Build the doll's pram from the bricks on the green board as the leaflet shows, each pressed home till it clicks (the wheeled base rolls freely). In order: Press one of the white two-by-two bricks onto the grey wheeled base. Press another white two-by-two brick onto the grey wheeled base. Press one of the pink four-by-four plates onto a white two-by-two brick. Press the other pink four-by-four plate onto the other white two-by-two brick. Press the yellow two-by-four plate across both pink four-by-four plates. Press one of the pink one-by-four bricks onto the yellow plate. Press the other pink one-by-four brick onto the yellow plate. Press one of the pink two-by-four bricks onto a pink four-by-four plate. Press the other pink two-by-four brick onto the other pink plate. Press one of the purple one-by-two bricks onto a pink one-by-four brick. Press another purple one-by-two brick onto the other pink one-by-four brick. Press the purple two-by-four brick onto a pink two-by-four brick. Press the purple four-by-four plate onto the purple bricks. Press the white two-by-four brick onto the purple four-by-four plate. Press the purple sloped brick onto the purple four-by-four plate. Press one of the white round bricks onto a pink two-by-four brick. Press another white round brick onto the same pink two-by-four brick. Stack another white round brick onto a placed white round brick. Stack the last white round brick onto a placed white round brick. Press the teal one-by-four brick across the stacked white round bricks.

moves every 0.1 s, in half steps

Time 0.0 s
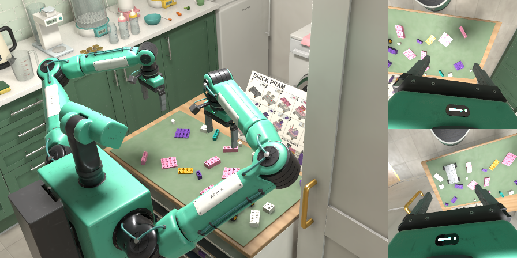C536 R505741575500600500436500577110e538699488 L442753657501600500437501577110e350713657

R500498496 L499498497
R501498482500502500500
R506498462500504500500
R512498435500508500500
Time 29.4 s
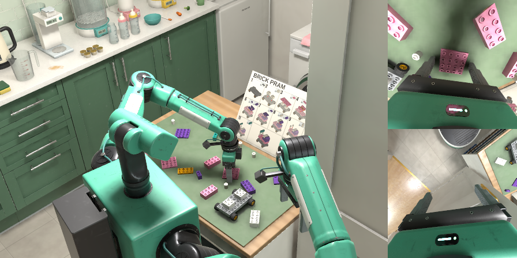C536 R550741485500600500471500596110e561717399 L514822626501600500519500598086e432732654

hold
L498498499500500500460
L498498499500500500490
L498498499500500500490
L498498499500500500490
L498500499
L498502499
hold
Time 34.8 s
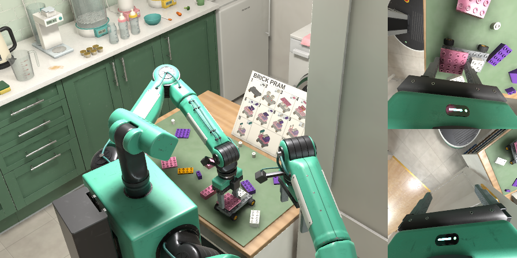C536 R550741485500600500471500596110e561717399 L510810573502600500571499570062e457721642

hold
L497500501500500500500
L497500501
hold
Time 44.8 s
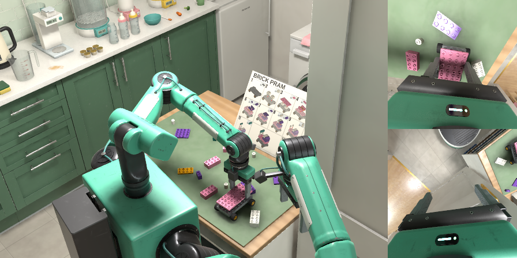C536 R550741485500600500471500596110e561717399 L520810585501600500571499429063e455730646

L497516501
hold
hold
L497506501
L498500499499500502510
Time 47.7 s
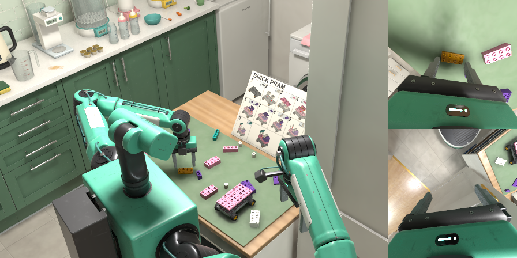C536 R550741486500600500471500596110e561717399 L467816634500600500600500501063e376745650

hold
L498498499
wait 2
L499498497
L500498496
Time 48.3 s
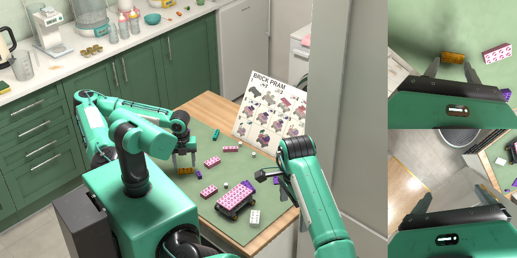C536 R550741486500600500471500596110e561717399 L467816634501600500600499501063e376745650

hold
hold
hold
L500512500
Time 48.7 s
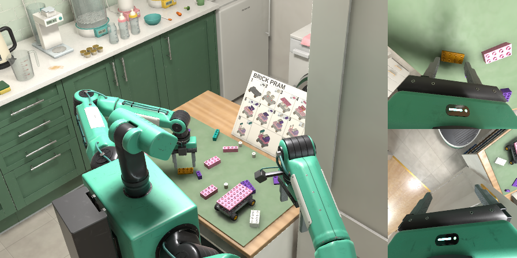C536 R550741486500600500471500596110e561717399 L467816634501600500600499501063e376745650

L500522500
L498524499
L498518499e503496502
L498512499e508494502
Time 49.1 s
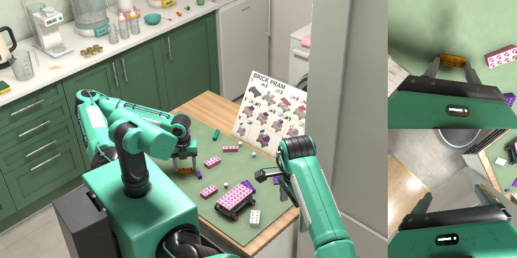C536 R550741486500600500471500596110e561717399 L467821634500600500600500501063e378745650

L498506499501500498460
L498502499500500500460
L498500499500500500460
L499500497500500500490
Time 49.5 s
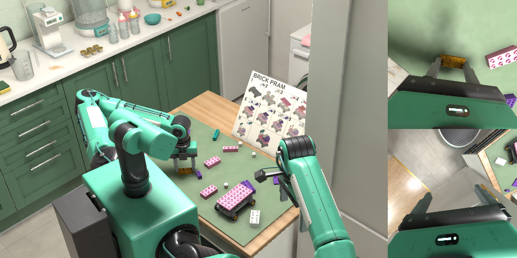C536 R550741485500600500471500596110e561717399 L467822634501600500600499501056e378745650

L499500497500500500490
L498500499500500500490
L498502499
hold
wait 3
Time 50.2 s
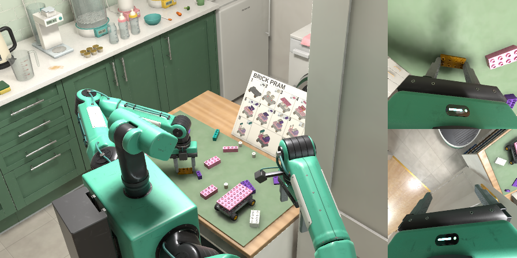C536 R550741485500600500471500596110e561717399 L467822634500600500600500501056e378745650

L499480497
L500456496
L511436485500494500500
L524430470500488500500
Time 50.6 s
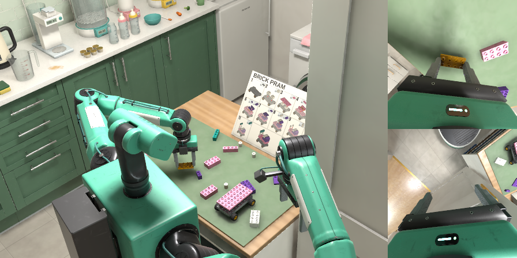C536 R550741486500600500471500596110e561717399 L469812632501600500600499504056e378744650

L544444447500480500500
L561466429500472500500e595456524
L569478419500468500500e612450522
L570480418500468500500e615456517
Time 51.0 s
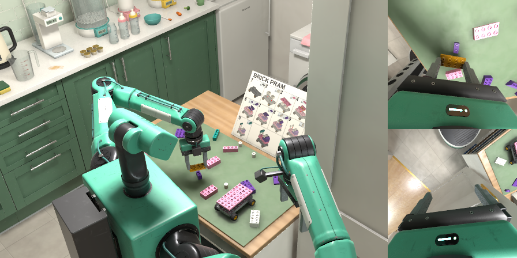C536 R550741486500600500471500596110e561717399 L482804617501600500597499525056e395735654

L569478419500468500500e617462509
L567478418498468499500e621462498
L569480419498468499500e621466490
L569480419498468499500e618466482
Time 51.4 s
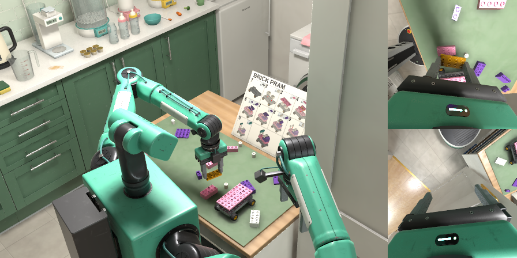C536 R550741485500600500471500596110e561717399 L498800599501600500588499547056e421727654

L567480418498466499500e616468474
L566482420501468498500e613472468
L562492427501470498500e602480466
L552504437498474499500e585490468
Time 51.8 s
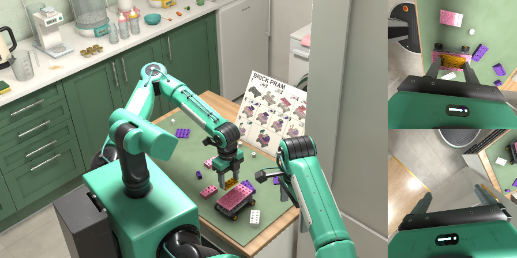C536 R550741485500600500471500596110e561717399 L512797582501600500574499567056e446720647

L531522462498484499500
L511534485
L499530497
L497518501
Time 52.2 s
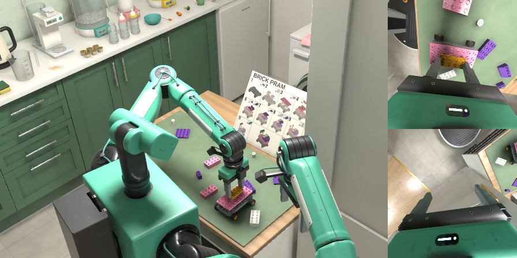C536 R550741485500600500471500596110e561717399 L515804579501600500571499570056e454723644

L497506501
hold
hold
hold
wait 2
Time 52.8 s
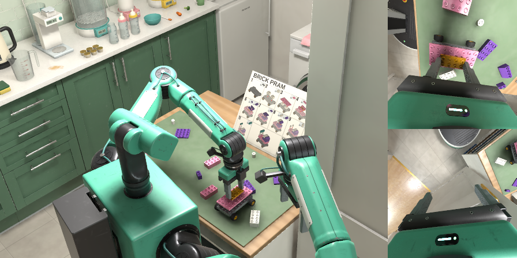C536 R550741485500600500471500596110e561717398 L515804579502600500571499570056e454723644

hold
L496498502
hold
L496500500
hold
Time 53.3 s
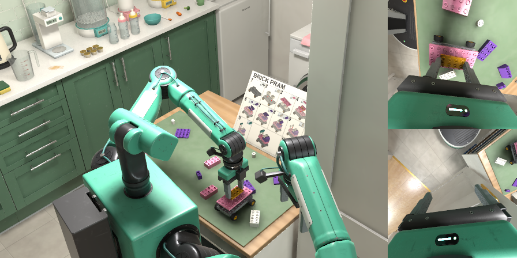C536 R550741485500600500471500596110e561717399 L515804579502600500571499570056e454723645

hold
L497502501498498499500
L499506502
L499508502
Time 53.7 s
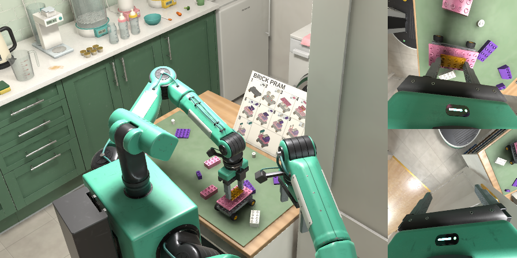C536 R550741485500600500471500596110e561717399 L515805579502600499571499571056e454724645

L498506499
L497506498
L497506498
L497510501
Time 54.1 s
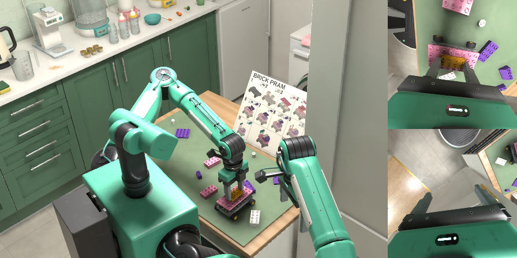C536 R550741485500600500471500596110e561717399 L515806579502600499571499571056e454725645

L497516501
L497520501
L497522501499500502500
L496520502
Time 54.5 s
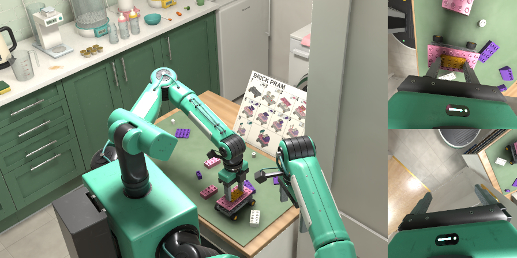C536 R550741485500600500471500596110e561717399 L515807579502600499571499571056e455725645

hold
hold
hold
L497510501
L497500501500500500510
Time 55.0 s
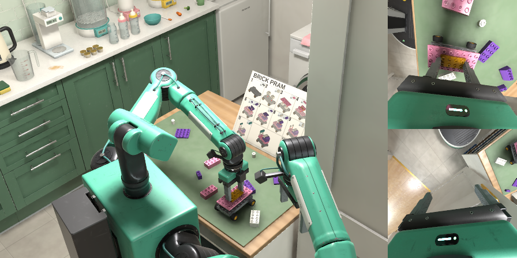C536 R550741485500600500471500596110e561718399 L515807579502600499571499571056e455725645

L498498499500500500509
L497494498
L496476500e494484499
L497458510500502500500
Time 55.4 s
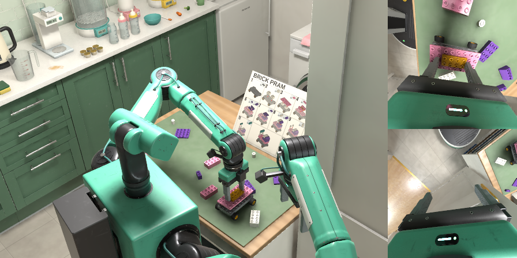C536 R550741485500600500471500596110e561718399 L515805579502600499571499571065e454724645

L496458539500510500500
L497468574500520500521
L496486599500528500500
L497504611500532500500e435520525
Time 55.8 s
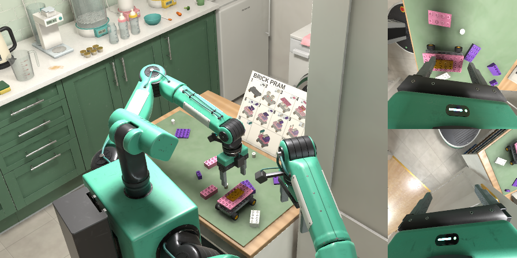C536 R550741485500600500471500596110e561717399 L515798593502600499580499561086e443724649

L497512615500532500500e440522521
L497514614500532500500e446524518
L497514614500532500500e453524514
L497514614503534499500e461526512
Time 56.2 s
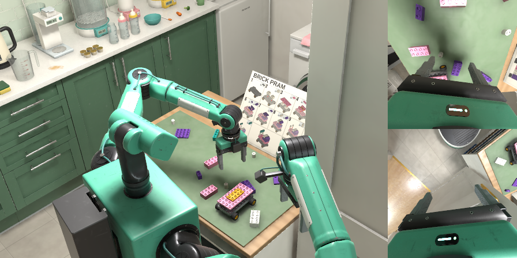C536 R550741485500600500471500596110e561718398 L515802619501600498592500540086e430729653

L497514614503534499500e467522509
L497514614501532498500e475520507
L497512614501532498500e484518504
L498512612503532499500e494516503
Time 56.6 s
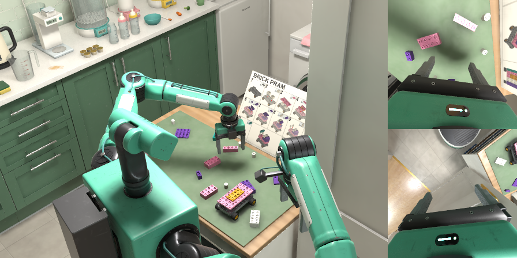C536 R550741485500600500471500596110e561717398 L515805644501600499599499516086e423733655

L497518602502530501500e501518503
L499524587500526500500e508518502
L501532556501516498500
L500538525503508499500
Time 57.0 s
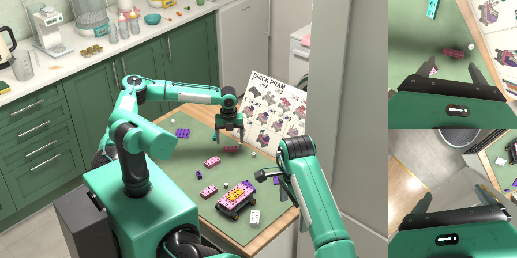C536 R550741486500600500471500596110e561717398 L514811663500600499600500497086e423737656

L499530506
L500518500
L501506498501500498500
hold
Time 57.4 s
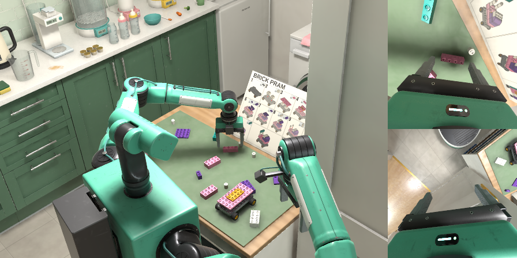C536 R550741485500600500471500596110e561717398 L514815664500600500600500496086e424739656

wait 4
L499498497
hold
hold
hold
L498510499
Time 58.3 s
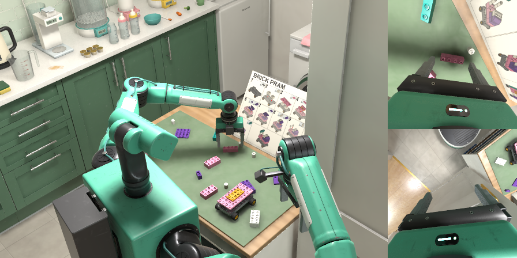C536 R550741485500600500471500596110e561717398 L515816664501600500600499496086e424739656

L498520499500502500500
L498520499
L499516497
L498510496
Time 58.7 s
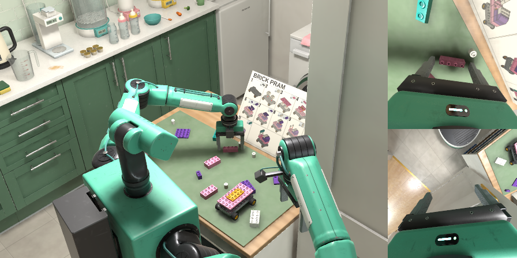C536 R550741486500600500471500596110e561717398 L515820664500600500600500495086e425741656

L497506498500500500460
L498502499500500500460
L498500499500500500460
L498498499500500500490
L498498499500500500490
L498500499500500500490
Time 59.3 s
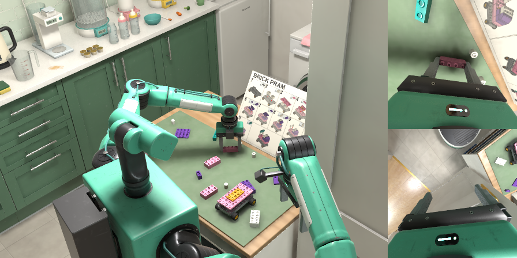C536 R550741485500600500471500596110e561717398 L515821664500600499600500495062e425742656

hold
L498502499
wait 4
L499478495e505486499
L500456484500496500500
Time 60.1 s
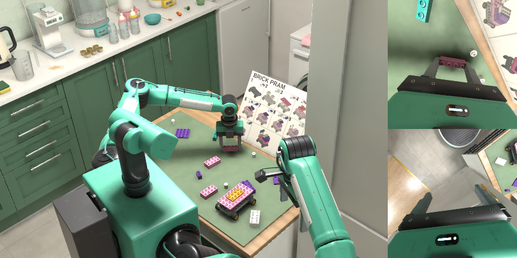C536 R550741486500600500471500596110e561717398 L515818663500600499600500495062e425740656

L502448453500488500500
L502456423500480500500
L504466401500474500500
L506474388500470500500e522476494
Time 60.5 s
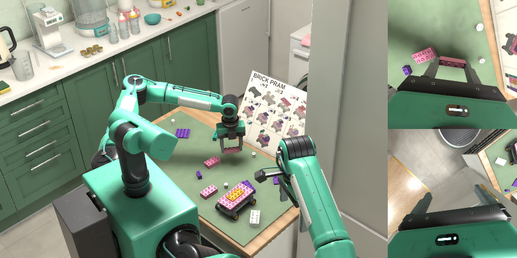C536 R550741485500600500471500596110e561717398 L516810645501600500599499512062e424736656

L506478384500470500500
L506476384498470499500
L504476383497468501500
L504476383499468502500e552472486
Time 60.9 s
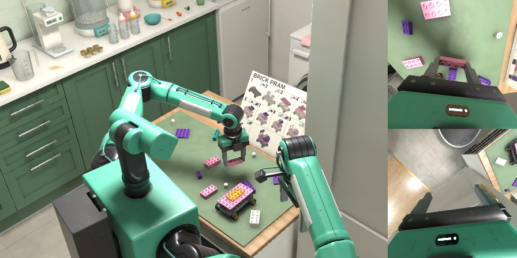C536 R550741485500600500471500596110e561718399 L517805620501600500594499535062e431732654

L506476384500470500500
L506476384498470499500
L504478383498468499500
L505480386499468502500e572472470
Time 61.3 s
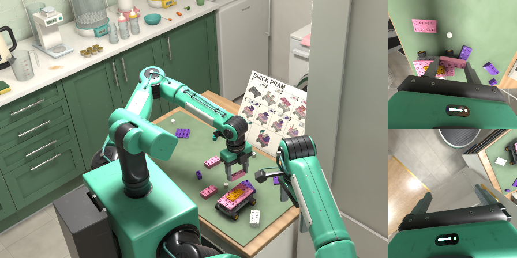C536 R550741485500600500471500596110e561717399 L519800594502600500583499556062e443726649

L505484395499472502500e569470468
L503490405498476499500e563480467
L501504429498480499500e553494472
L499514453498486499500
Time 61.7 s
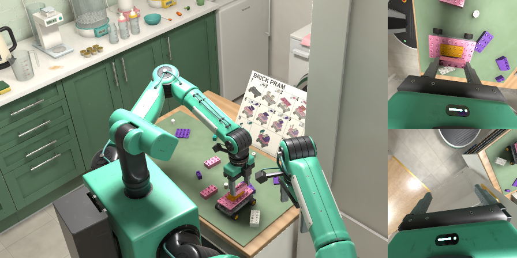C536 R550741485500600500471500596110e561718399 L520800576501600500572499569062e457721642

L498518476
L499516490498498499500
hold
hold
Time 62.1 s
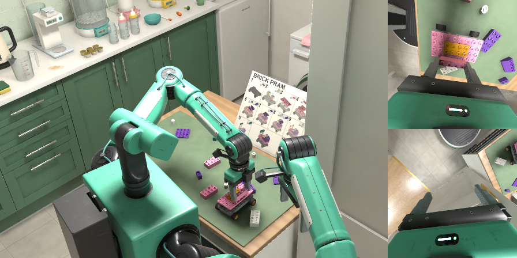C536 R550741485500600500471500596110e561717399 L520802574502600499571500570062e460722641

hold
hold
hold
L496500502
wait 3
L498500503
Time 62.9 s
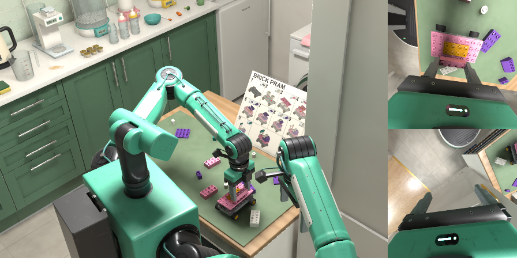C536 R550741485500600500471500596110e561717399 L520803574502600499571500570062e460722641

L499502506502498501500
L500504504
L499506502
L496506502
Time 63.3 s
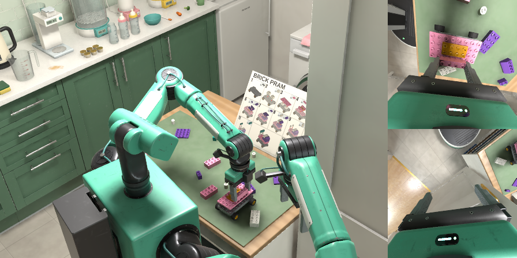C536 R550741485500600500471500596110e561717399 L521804575501600500570499571062e460723641

L495506501
L495506501
L495506501
L497504501
